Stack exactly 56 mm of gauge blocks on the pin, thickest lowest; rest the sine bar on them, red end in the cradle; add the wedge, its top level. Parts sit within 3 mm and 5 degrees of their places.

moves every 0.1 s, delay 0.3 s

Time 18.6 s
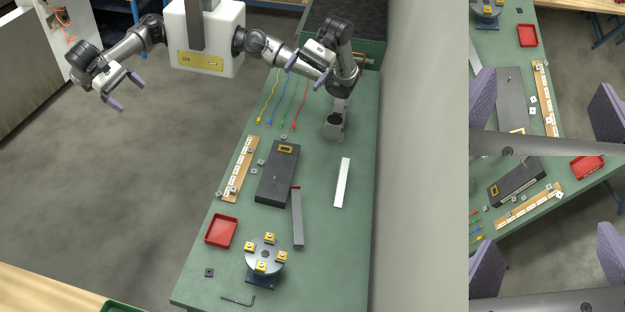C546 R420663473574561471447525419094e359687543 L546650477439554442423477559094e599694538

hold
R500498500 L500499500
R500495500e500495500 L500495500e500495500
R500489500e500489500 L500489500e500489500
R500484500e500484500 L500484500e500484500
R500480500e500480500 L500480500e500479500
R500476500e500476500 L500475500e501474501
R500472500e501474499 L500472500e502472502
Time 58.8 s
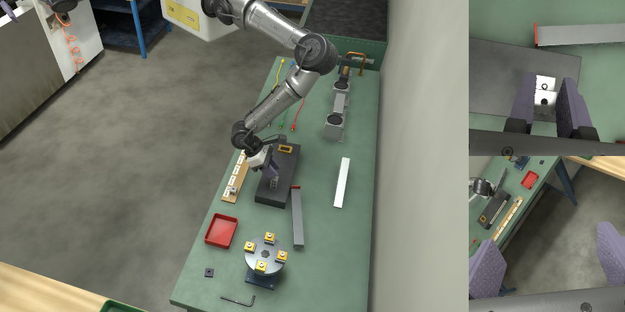C546 R354608502550561439415525454094e334632593 L531727453560578481470500405023e556631480

L507502498
L505501499
L502504499
L501507500
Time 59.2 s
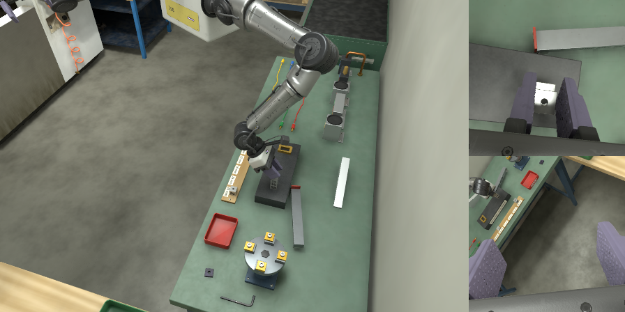C546 R354608502550561439415525454094e334632593 L533728453560578481469500405023e556630480

L500507500
L500504500500500499513
hold
L500501500500500500500
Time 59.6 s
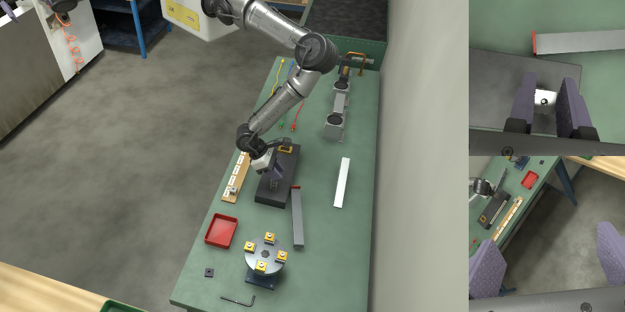C546 R354608502550561439415525454094e334632593 L535730452560578481469500405023e556631480

hold
hold
hold
hold
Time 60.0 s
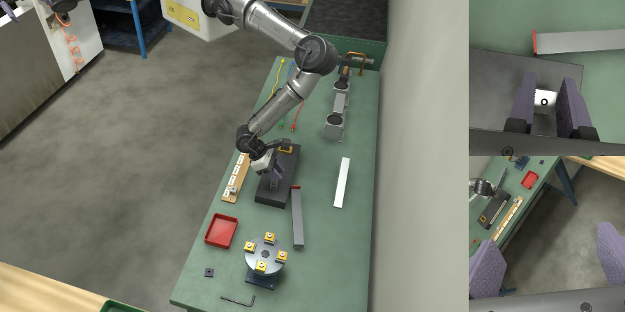C546 R354608502550561439415525454094e334632593 L535731452560578481470500405023e556632480

hold
L500493500
L501488498500501500500
L506487488500508500500
L511491479500516500512
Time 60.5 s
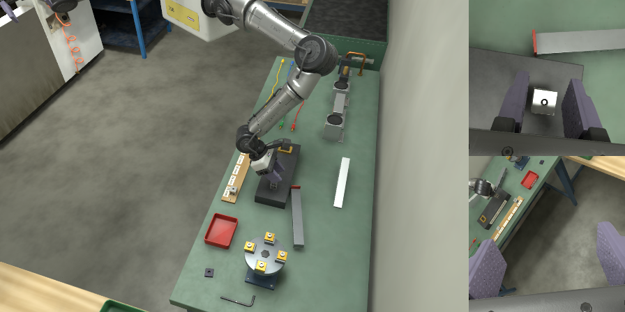C546 R354608502550561439415525454094e334632593 L535731452560578481470500405036e556632480

L513497476500522500500
L511503477500526500500
L510506478500528500500
L509506479500529500500
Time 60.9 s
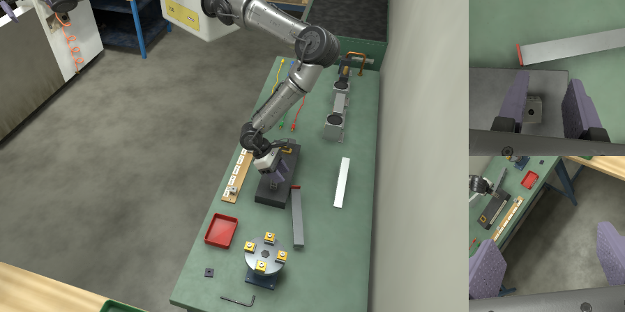C546 R354608502550561439415525454094e334632593 L538726447557578472455500411036e555625479

L509506480500528500500
L509508480500528501500
L508509480499528501500
L508509481499528500500
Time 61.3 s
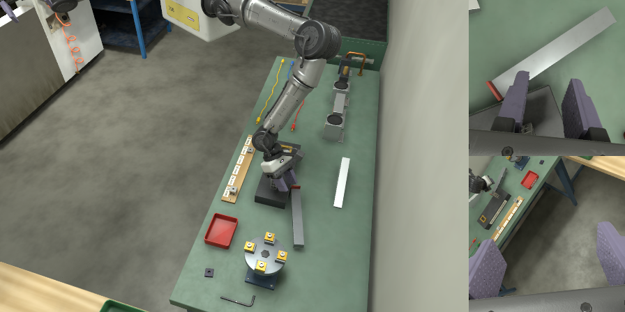C546 R354608502550561439415525454094e334632593 L541728438543578454427501432036e555621479

L507510482500528500500
L506510483500527500500
L506512483500524500500
L506514486500520500500
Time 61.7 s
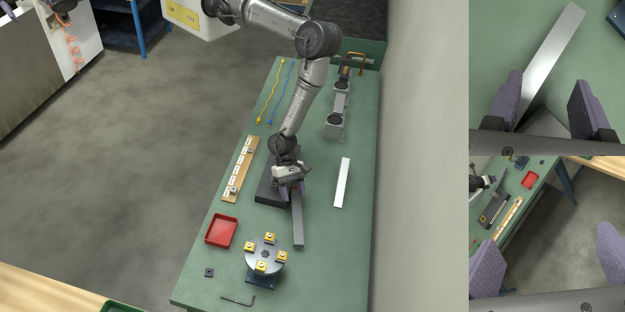C546 R354608502550561439415525454094e334632593 L545733429518578439404500471048e555620479

L505513491500513500500
L503510495500507500500
L501506497
hold
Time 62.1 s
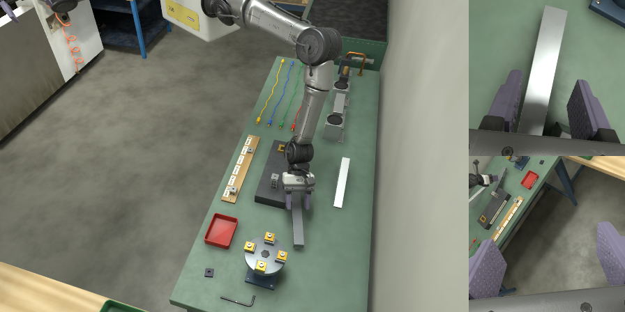C546 R354608502550561439415525454094e334632593 L548738423498578437400500503048e557625480

hold
hold
hold
L500506500
L501514500
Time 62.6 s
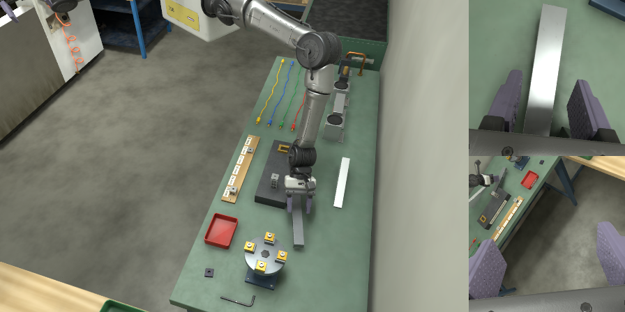C546 R354608502550561439415525454094e334632593 L549740422496578437400500507048e557628481

L500521500
L500524500
L500520500
L500513500
L500505500
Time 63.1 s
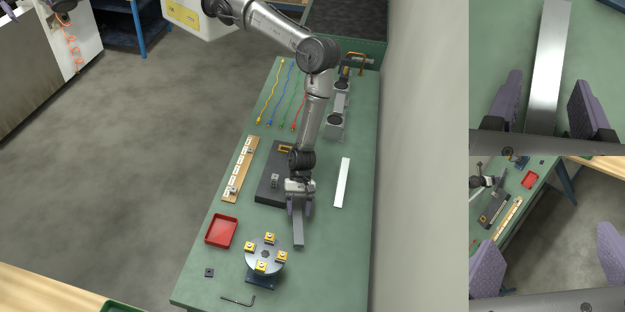C546 R354608502550561439415525454094e334632593 L549744422496578437400500507048e558634482

hold
hold
L501500500500500500472
hold
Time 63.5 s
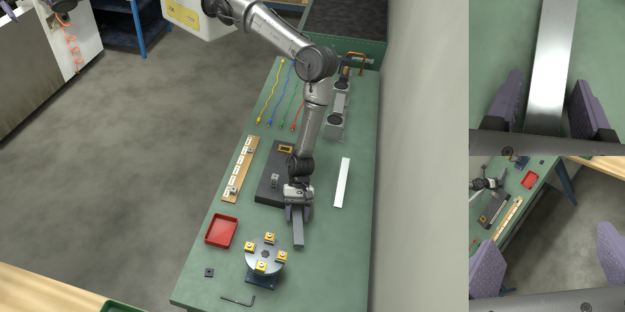C546 R354608502550561439415525454094e334632593 L549751421496578437400500507048e558640483

hold
hold
hold
hold
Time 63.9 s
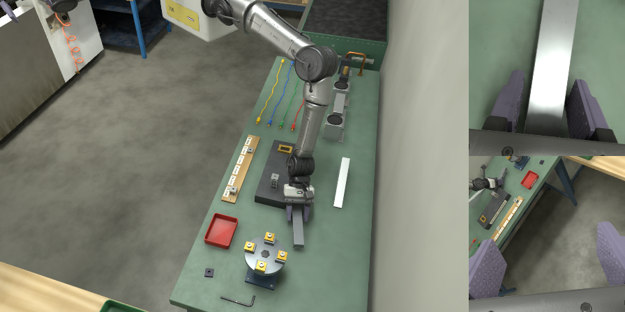C546 R354608502550561439415525454094e334632593 L549751422496578437400500507041e558640483

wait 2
L500495500
L500487501
L500471501498501500500
L500457502496503500500
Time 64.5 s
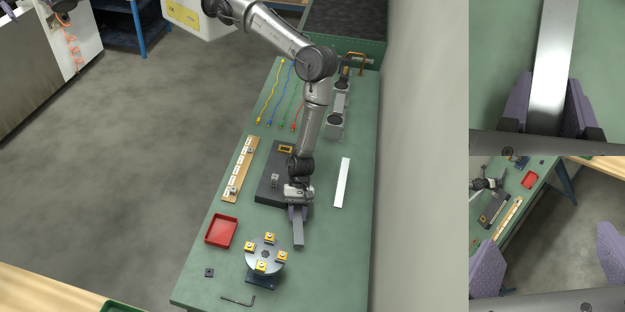C546 R354608502550561439415525454094e334632593 L549751422496578437400500507032e558640483

L498450512495504500500
L496453523494505501500
L493461533494506501500
L492469539494506501500
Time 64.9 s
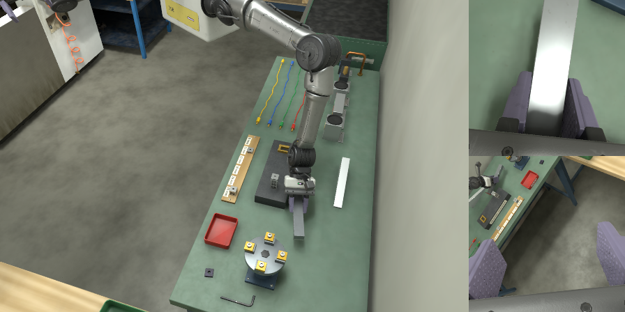C546 R354608502550561439415525454094e334632593 L548740424494576435400500510032e557630481

L492477544493506501500
L492484546493505502500
L491491548494505502500
L490495549494506501500
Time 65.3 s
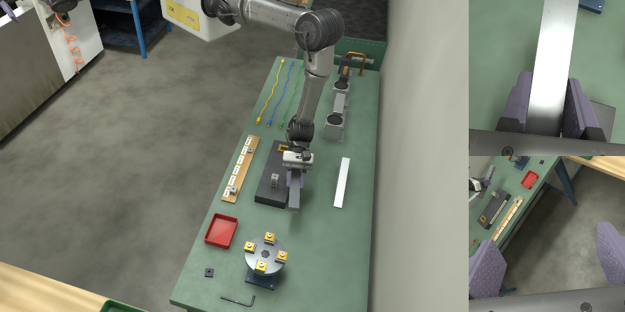C546 R354608502550561439415525454094e334632593 L545725439488570429401500517032e555613480

L490500549493506501500
L491504547494505502500
L493510540495504502500
L495513530497503501500
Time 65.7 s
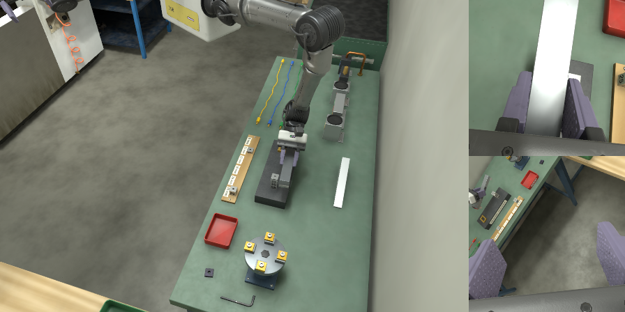C546 R354608502550561439415525454094e334632593 L541722459480562424403500525032e555612480

L497512517
L499509506
L501504500
hold
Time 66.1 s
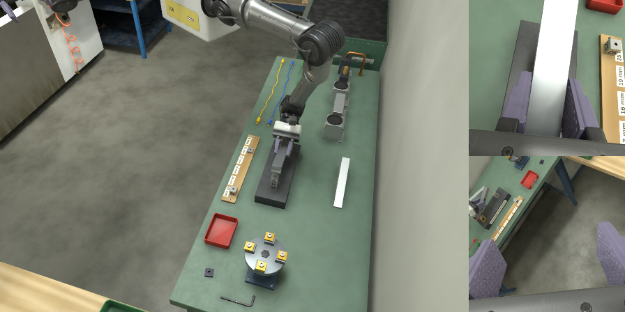C546 R354608502550561439415525454094e334632593 L539727473475557422405500530032e558623482

hold
L500497500499500500500
hold
hold
hold
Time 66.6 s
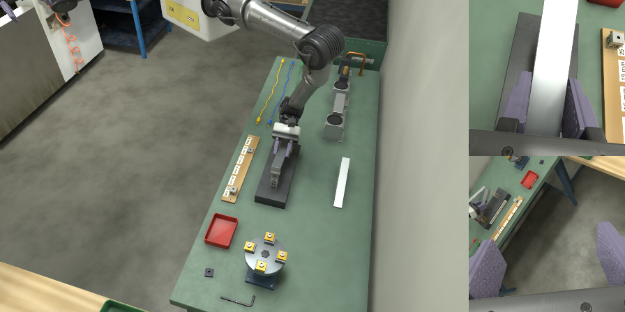C546 R354608502550561439415525454094e334632593 L538730475475557422405500530032e559627482

hold
L501497499
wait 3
L501501500
L501505500
L501506500
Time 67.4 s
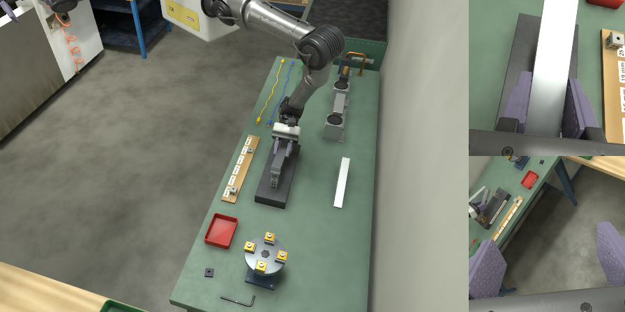C546 R354608502550561439415525454094e334632593 L538730475475557422405500530032e559627483

L501503500
L501501499
L501500499
L500500500
